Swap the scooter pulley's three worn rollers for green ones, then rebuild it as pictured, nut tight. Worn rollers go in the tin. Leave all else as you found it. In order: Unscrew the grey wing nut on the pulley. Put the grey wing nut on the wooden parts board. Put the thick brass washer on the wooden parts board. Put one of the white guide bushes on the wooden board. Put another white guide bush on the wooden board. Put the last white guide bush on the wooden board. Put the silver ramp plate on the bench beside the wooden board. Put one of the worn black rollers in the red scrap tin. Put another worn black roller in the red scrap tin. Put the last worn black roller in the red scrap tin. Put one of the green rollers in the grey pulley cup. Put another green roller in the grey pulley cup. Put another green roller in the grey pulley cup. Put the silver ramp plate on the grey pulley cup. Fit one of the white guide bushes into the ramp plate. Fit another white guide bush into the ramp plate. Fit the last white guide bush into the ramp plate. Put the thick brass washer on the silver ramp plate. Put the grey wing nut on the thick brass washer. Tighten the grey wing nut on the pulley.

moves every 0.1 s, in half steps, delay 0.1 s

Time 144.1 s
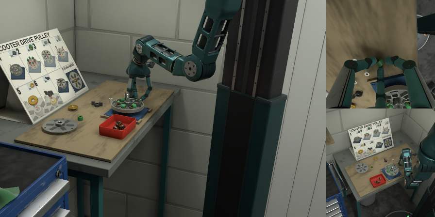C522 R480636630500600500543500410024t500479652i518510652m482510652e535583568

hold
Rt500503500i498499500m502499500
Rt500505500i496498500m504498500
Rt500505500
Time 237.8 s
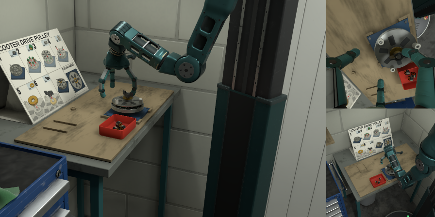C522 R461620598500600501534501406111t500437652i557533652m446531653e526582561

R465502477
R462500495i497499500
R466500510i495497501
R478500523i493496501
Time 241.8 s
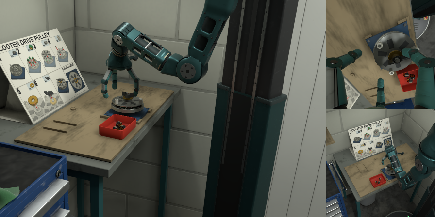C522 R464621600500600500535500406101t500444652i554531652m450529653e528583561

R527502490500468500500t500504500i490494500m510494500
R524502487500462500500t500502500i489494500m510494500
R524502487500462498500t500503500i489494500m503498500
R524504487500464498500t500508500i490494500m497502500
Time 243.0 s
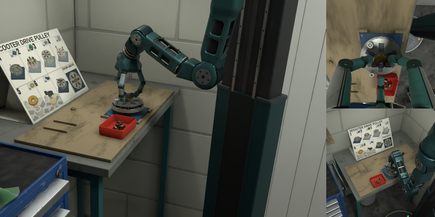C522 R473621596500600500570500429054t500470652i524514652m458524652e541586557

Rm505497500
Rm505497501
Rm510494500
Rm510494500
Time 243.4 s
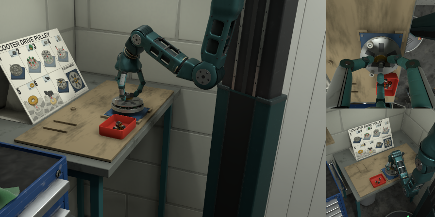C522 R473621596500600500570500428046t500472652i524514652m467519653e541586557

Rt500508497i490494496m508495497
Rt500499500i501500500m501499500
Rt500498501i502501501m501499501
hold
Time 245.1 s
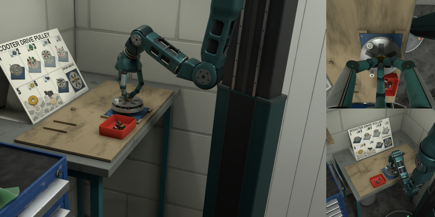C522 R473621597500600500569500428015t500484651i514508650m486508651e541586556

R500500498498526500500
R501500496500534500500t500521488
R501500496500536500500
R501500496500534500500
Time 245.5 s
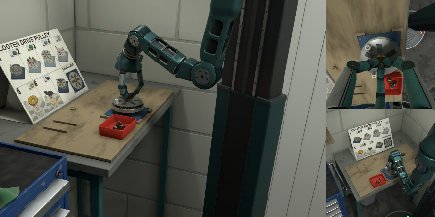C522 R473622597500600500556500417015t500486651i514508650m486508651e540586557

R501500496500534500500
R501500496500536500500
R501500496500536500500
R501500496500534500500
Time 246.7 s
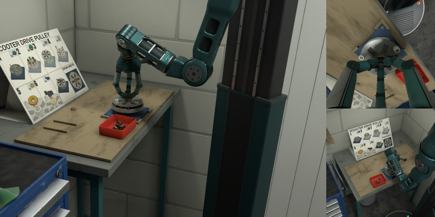C522 R473622597500600500500500400014t500486651i514508650m486508651e533584558

R499500496500512500500m528482478
R501500496500522500500m528482478
R499500496500528500500m528482478
R499500496500530500500m528482478
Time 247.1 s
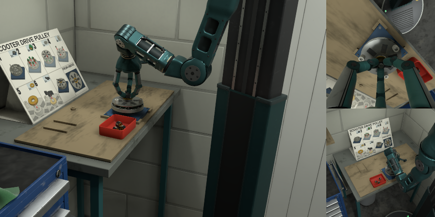C522 R473622597500600500490500401014t500486651i514508650m486508651e531584559

R499498496500528500500m528482478
R499498496500526500500m528482478
R499500496500518500500m528482478
Rm528482478
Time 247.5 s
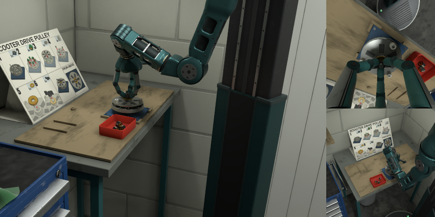C522 R473622597500600500472500404014t500486650i514508650m486508651e528583559

Rm528482478
Ri473485481m529482478
R500500498500500500500t499518490i473485481m529481478
Ri473485481m529481478
Ri472485481m529481478
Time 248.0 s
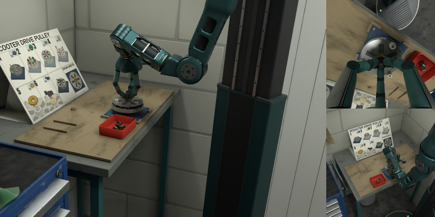C522 R473622597500600500472500404014t500486650i514508650m486508651e528583560

Rt499518490i472485481m529481478
R500500500500500500500t499518490i472485480m529481477
Rt499518490i472485480m529481477
Ri472485480m529481477
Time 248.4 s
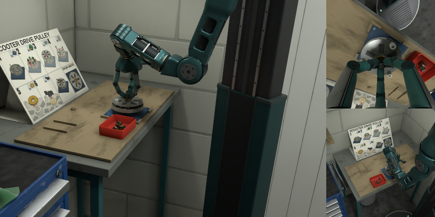C522 R473622597500600500473500404014t500486650i514508651m486508651e528583560

Ri472485480m529481477
Rt499517491i473486482m527482479
R500500498500500500500t500508496i486493493m514491492
R499500496500496500500t500499500i499500500m501500500
R500500494500494500500i501500500m499500500
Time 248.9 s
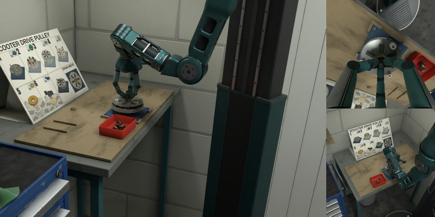C522 R473622597500600500474500403015t500486651i515508651m485508651e528583560

R499500496500492500500t500501500i499500500m501499500
R499500496500494500500t500501499i500500499m501499499
Rt500499499i501501499m500500499
Rt500491499i507504500m494504499
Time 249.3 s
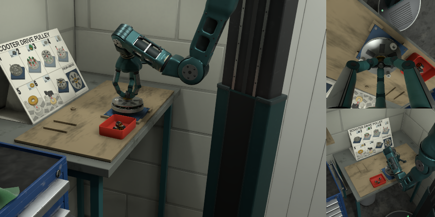C522 R473621597500600501478501402019t500484651i516509651m484509652e529583559

Rt500484500i514508501m488507500
Rt500486502i515509502
Rt500493501i509505501m494504501
Rt500499501i501501501
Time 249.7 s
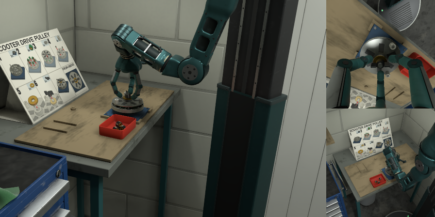C522 R473621596500600500478500402047t500469652i529516652m473515652e529583559

Rm500500501
Ri497498500
Ri498499500
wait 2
R500478500
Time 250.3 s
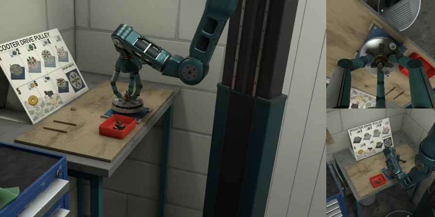C522 R473621596500600500478500402046t500469652i527516652m473516653e529583559

R500458500500498500500t500503500i498499500m503498500
R500470500500494500500t500503499i496498499m504498499
R500494500500490500500t500502500i498499500m502499500
R500514500t500503500i496498499m504498499
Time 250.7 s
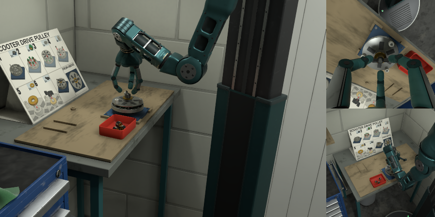C522 R473616596500600500480500402042t500471652i526515652m475515652e528583560

R500526500t500506498i492496497m508495497
R500528500t500499500i500500501m499500500
R500520500t500498501
R500510500
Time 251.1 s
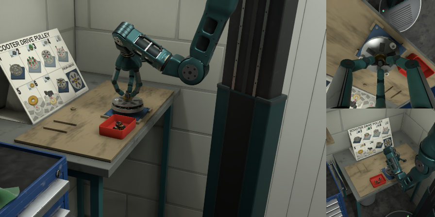C522 R473620596500600500483500401031t500475651i520512651m480511651e530583559

Ri502501500
hold
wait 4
Rt500494500i505503500m495503500
Rt500492500i507504500m493504500
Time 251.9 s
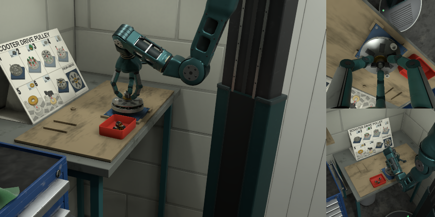C522 R473621596500600500483500401039t500472653i524514652m475514652e530584559

hold
hold
hold
Rt500499500
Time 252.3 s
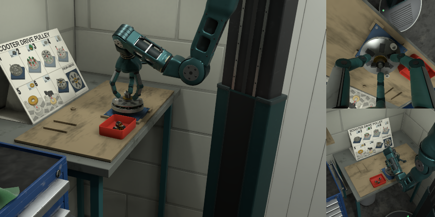C522 R473621596500600500483500401055t500464653i531518652m469518652e530584559

R500500500500486500500
R498498500500466500500
R500496500500446500500
R500498500500430500500
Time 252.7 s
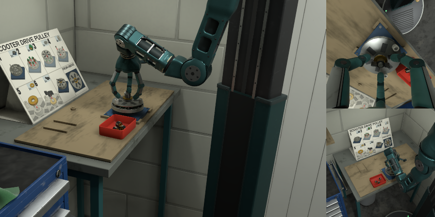C522 R473621596500600500500500400056t500463653i531518652m469518652e532584558

R500500500500422500500
R502500500500420500500
R502500500500428502500
R500502500500444502500
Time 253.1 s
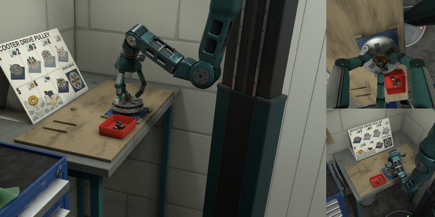C522 R473621596500600500555500416056t500463653i531518652m469518652e539585557

R500502500500462500500
R500502500500478500500
R500502500500488500500t500506500i496498500m504498500
hold
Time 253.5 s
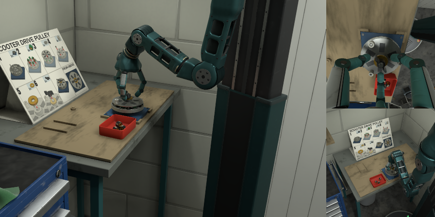C522 R473621596500600500574500433056t500464653i531518652m469518652e541586557

Ri496498500
hold
Rt500506498i494496498m506496498
Rt500501500i499499500m501500500
Rt500499500m500500501
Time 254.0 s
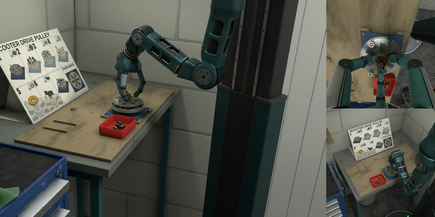C522 R473622596500600500575500434044t500470652i526515652m473515652e542586557

hold
hold
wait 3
R500498500500494500500t500505500i496498500m505497500
R502498500500490500500t500508500i494496500m507496500
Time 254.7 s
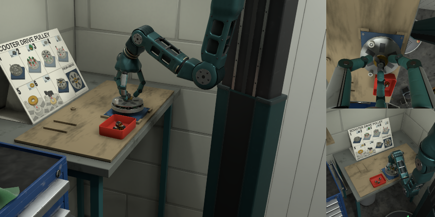C522 R473622596500600500575500434044t500470652i526515652m473516653e542586557

R502500500500492500500t500512500i490494500m511494500
R500500500t500512500i490494500m511494500
Rt500512500i490494500m511493499
Rt500503498i496498498m505497497
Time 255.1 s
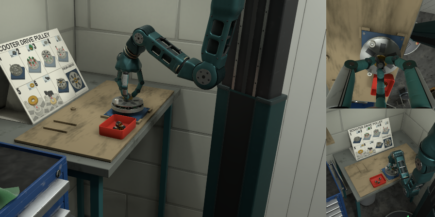C522 R473621596500600500578500438023t500481653i517510653m483510653e542586557

Rt500508494i487493491m513493491
Rt500516489i478487484m522487484
Rt500519489i475485482m525486482
Rt500520488i473484481m527485481
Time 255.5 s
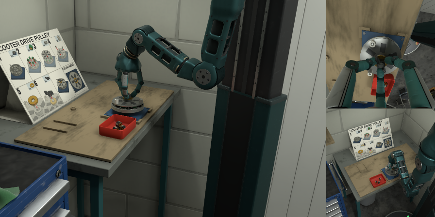C522 R473622596500600500578500438021t500482652i517510653m483510653e542586557

Rt500522487i470483478m529483478
Rt500523486m530483477
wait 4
R502498499
hold
hold
R502496499500514502500
R502496499500528502500
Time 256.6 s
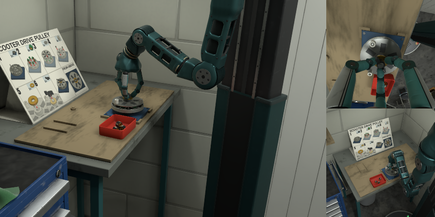C522 R473622596500600500578500437021t500482652i517510653m484510653e542586557

R502498499500534500500
R502498500502536500500
R502498500502538500500t500521488m525485481
R504498501500538500500
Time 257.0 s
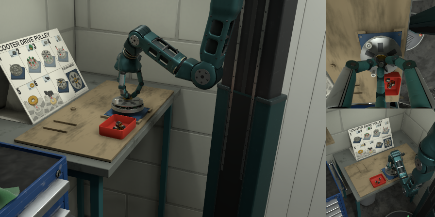C522 R472622596500600500561500421018t500484651i520511653m488507650e541586557

R506498501500538502500
R508498502500536502500
R510498502500538502500
R512498503500536502500i466480476m520488484
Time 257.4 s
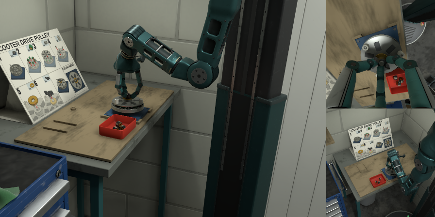C522 R472621596500600500540500408016t500485651i521512653m492504648e538585557

R514498503500524500500
Rm517490487
hold
hold
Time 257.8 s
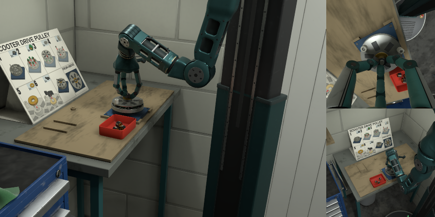C522 R471621596501600500529499404014t500485650i521512654m495503646e535585558

R506498501500500500500
hold
hold
hold
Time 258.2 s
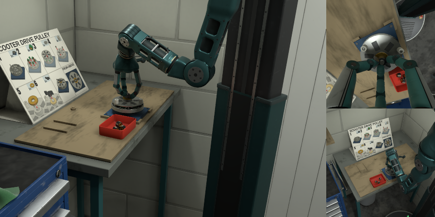C522 R471621596501600499530499405013t500485650i521512654m495503646e534585558

R502500500500500500500
hold
hold
hold
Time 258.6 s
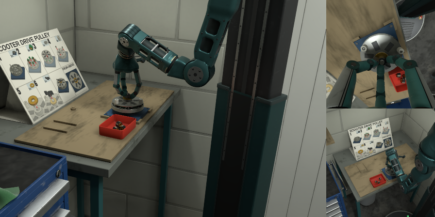C522 R471621595502600499531498405013t500486650i521512654m495503645e534585558

R500500500500500500500
hold
hold
hold
R510498502503494505500t500519489m516491489
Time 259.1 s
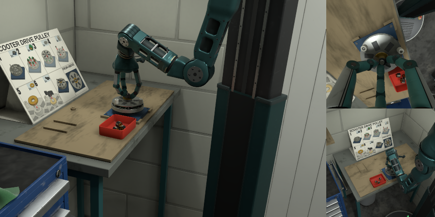C522 R471621595503600498531498405013t500486650i521512654m495503645e534584558

R516498504502478507500t500514492i471483482m510494493
R515498506503468503500t500499499i488493493m495503502
R515500506502466500500t500494502i496498498m488507506
R511500505502468500500t500487502i503502499m481511507
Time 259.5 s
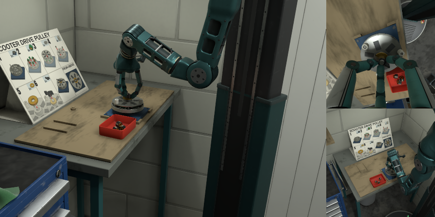C522 R471621595500600499543499410015t500484651i521512654m494503646e538585557

R509500506502472500500t500492502i501501499
R505500505502480500500t500486501i506504500m488507502
R503500505500488500500t500486500i507504500m493504500
R501500502500494500500t500486500
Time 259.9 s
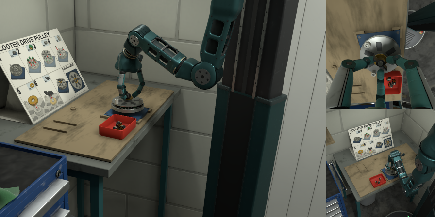C522 R473621596500600500560500420036t500474652i522513652m476514653e540586557

R500500500t500497500
Rt500503500
Rt500506500
hold
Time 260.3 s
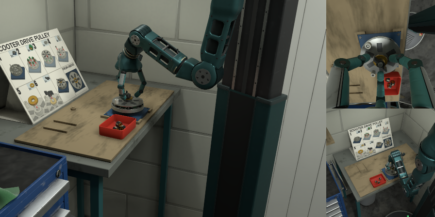C522 R473621596500600500562500422050t500464652i528516652m472516652e541586557

hold
hold
R500502500
hold
hold
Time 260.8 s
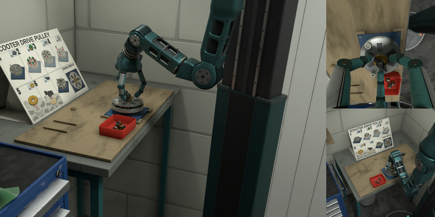C522 R473621596500600500562500422048t500468652i528516652m472516652e541586557

hold
R500476500
R499452498t500497500i502501500m497502500
R492444482t500491500i507504500m493504500
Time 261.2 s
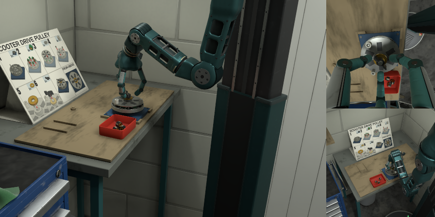C522 R473618596500600500562500422048t500468652i528516652m472516652e540586557

R485444461t500486500i512507500m488507500
R475444442t500484500i515509500m485508500
R474448433t500487500i512507500m488507500
R479462445
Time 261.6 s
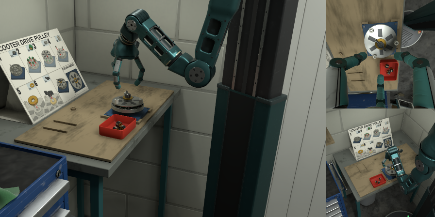C522 R469606587499600501562501422079t500452653i541524653m459524653e535585557

R485476463
R492488483
hold
hold
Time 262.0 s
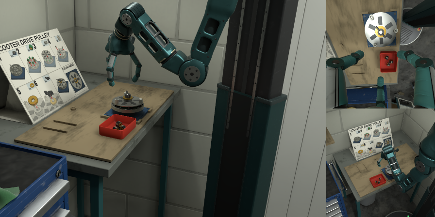C522 R466601580500600500562501422089t500447652i546526652m454526653e529584556

hold
hold
hold
hold
hold
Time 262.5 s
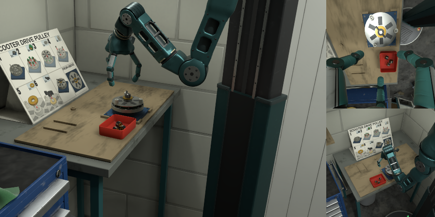C522 R466601580500600500562500422089t500447652i546526652m454526653e529584556

hold
hold
hold
hold
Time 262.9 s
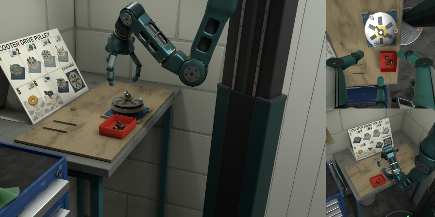C522 R466601580500600500562500422089t500447652i546526652m454526653e529584556

hold
hold
hold
hold
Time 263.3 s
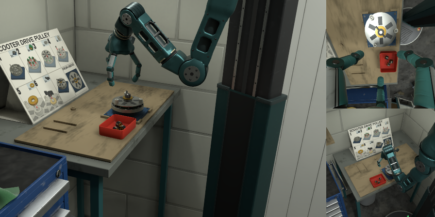C522 R466601580500600500562500422089t500447652i546526652m454526653e529584556

done
